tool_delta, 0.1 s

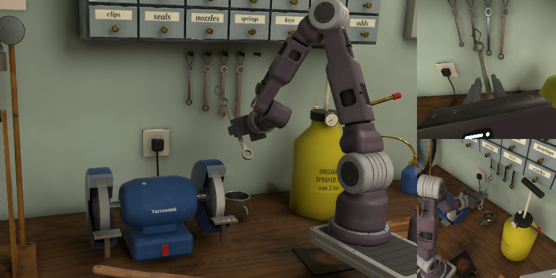R 91 282 1342, -29 33 90, 91 -18 37, 28. Camera 555, 1 23 97, 100 -3 0

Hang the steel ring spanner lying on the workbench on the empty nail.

R539527490492515504472
